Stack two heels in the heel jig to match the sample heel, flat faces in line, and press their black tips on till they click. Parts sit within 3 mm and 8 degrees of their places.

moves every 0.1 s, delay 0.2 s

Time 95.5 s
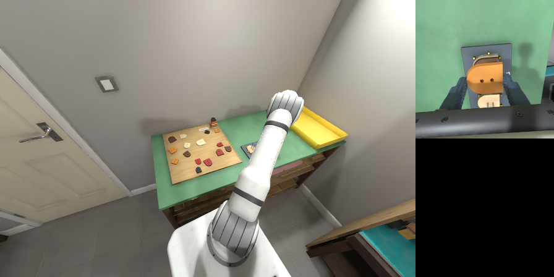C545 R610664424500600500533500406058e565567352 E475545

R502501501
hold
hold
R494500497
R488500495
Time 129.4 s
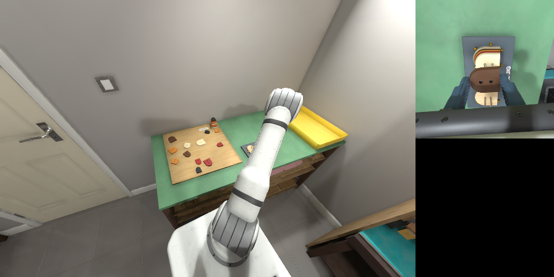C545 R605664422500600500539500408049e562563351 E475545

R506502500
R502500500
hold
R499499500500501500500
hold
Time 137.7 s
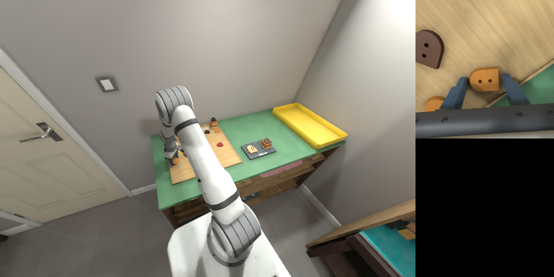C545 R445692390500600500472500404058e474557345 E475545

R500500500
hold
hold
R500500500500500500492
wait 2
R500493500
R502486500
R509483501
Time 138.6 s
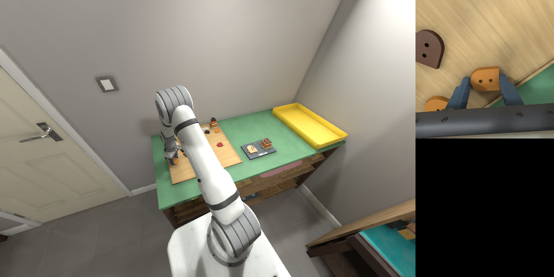C545 R445692390500600500472500404046e474557345 E475545

R518484503
R531486507500499500500
R544488509500498500500
R552489511500497500500
R554490512500495500500
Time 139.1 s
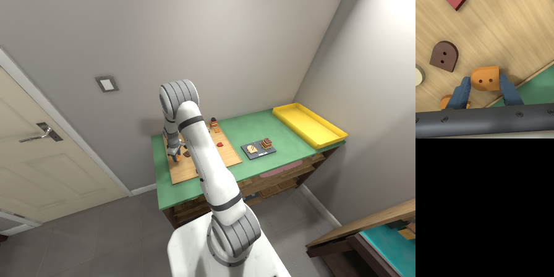C545 R453684391500600500472500404046e480550343 E475545

R555490511500494499500
R555490511500493499500
R555490511500493499500
R555490512500493499500
R555491512500493499500
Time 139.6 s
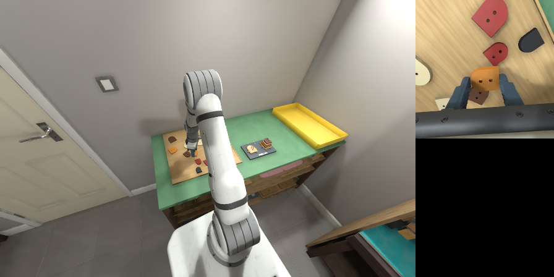C545 R482679397499600500481500402046e498544345 E475545

R555491512500493500500
R555490512500493500500
R555490511500493499500
R555490511500493499500
R555490512500493499500
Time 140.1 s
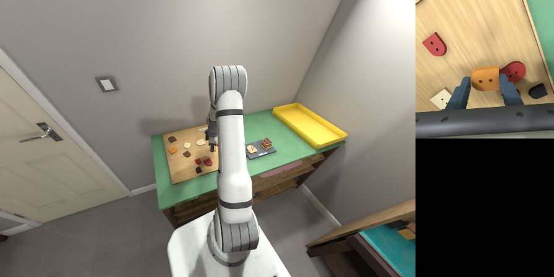C545 R511674403499600500495500400046e515542346 E475545

R555490511500493499500
R555491511500493500500
R555491511500493500500
R555491512500493499500
R555491512500492499500
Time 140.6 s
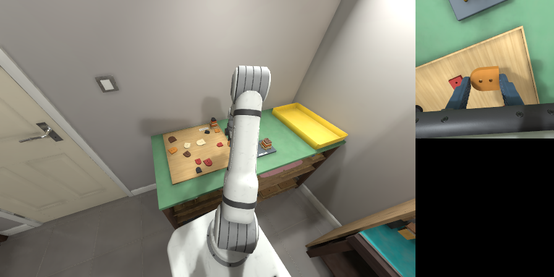C545 R541668409499600500508500400046e530542346 E475545

R554491511500492500500
R555492511500493500500
R555494511500494499500
R555495512500494499500
R555496512500494499500
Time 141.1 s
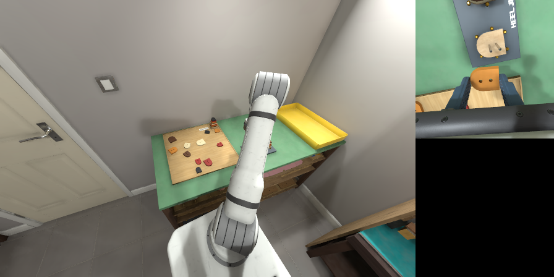C545 R570664415499600500522500402046e545547347 E475545

R553499511500495500500
R550502510501496500500
R542505509
R533506507500499499500
R522505505
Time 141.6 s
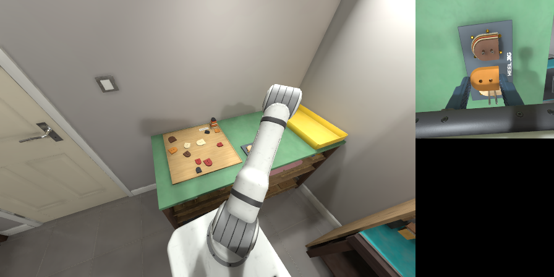C545 R599662420499600500532500405046e559559350 E475545

R513504503
R506502501
hold
hold
hold
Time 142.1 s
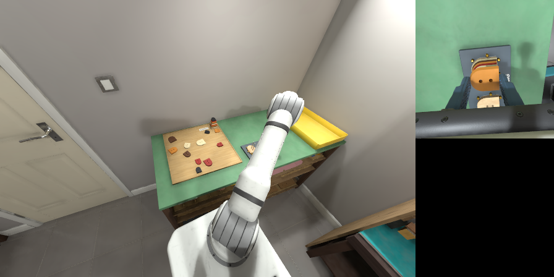C545 R610665423500600500532500405046e565567352 E475545

R497500499
R494501498
R491501497
R491503496500499500500
R493505497
R495506498
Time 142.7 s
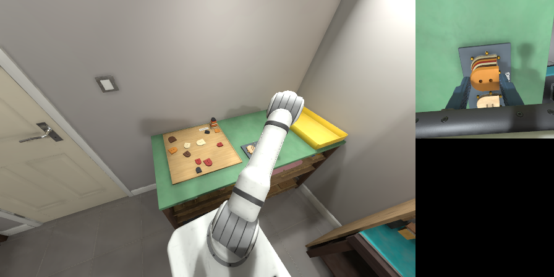C545 R608665422500600500532500405046e564565352 E475545

R497506499
R499506499
R500506499
R501505500
R500505500
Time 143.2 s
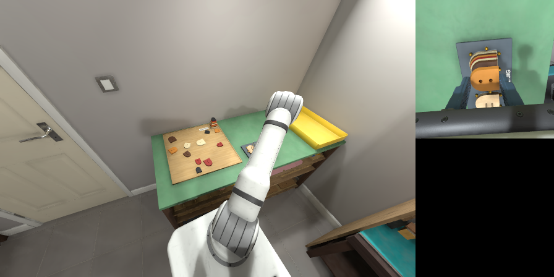C545 R606668421500600500533500406046e563565352 E475545

R500505500
hold
hold
hold
hold
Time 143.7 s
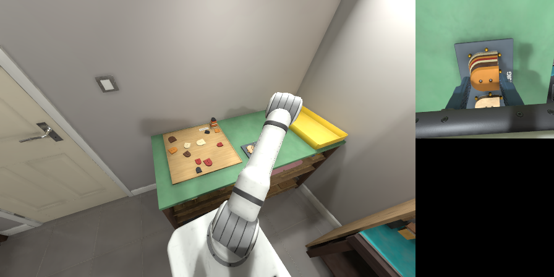C545 R606671421500600500533500406046e564566352 E475545

hold
R500506500
R500511500
R500510500
R500505500
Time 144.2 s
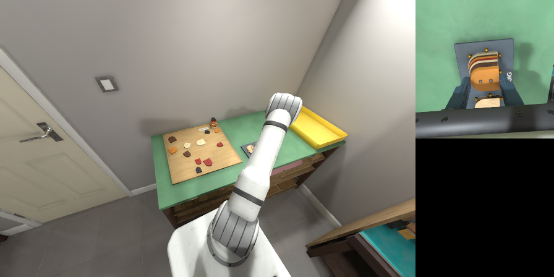C545 R606673421500600500533500406046e564566353 E475545

hold
hold
R500500500500500500512
hold
hold
hold
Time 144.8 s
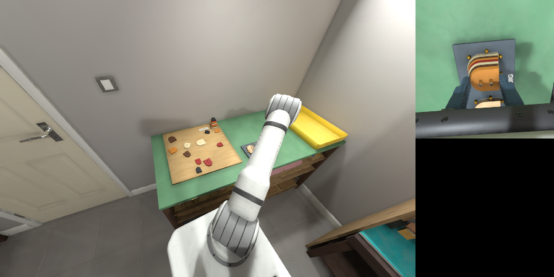C545 R606675421500600500533500406046e564568353 E475545

R500499500
R500493500
R499486500
R492482500
R483482500500498500497
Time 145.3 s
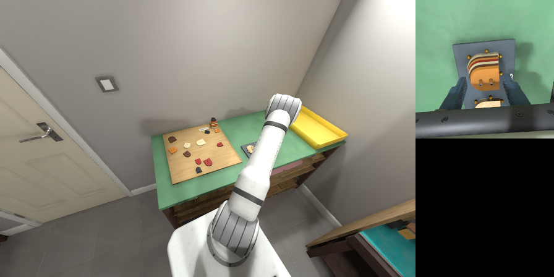C545 R606674421500600500533500406058e564567353 E475545

R470486502500490500500
R459490503500482500500
R452495503500474500500
R450500502500469500500
R450504502499467500500
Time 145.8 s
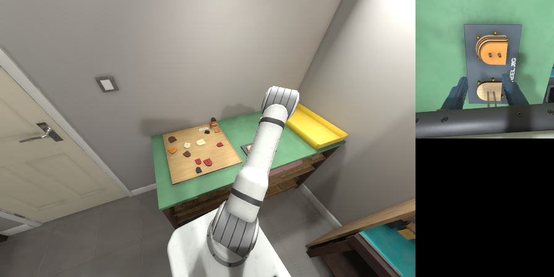C545 R594666422500600500546500411055e557559351 E475545

R450507503499467500500
R451510503500467501500
R452511502500466501500
R452513502500466500500
R452515503500467500500
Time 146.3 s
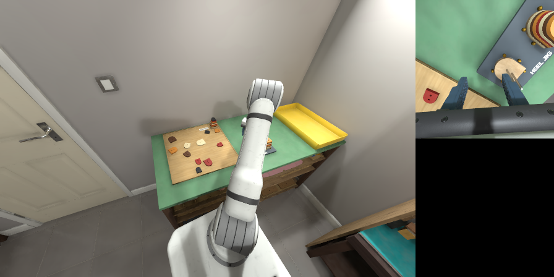C545 R567669423500600500588500453055e543554353 E475545

R452516503500467500500
R453517502500467501500
R455517502500470501500
R458516502500475500500
R464514502500483500500
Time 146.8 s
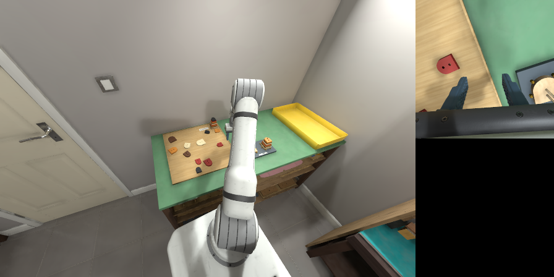C545 R541677425500600500599500514055e530555357 E475545

R471511501500492500500
R480508501500497500500
R487505501
hold
R499501500
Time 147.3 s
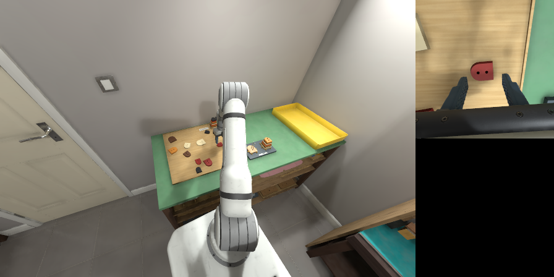C545 R524684426501600500591500540055e521559361 E475545

hold
hold
R501506499
R502512498
R503516498
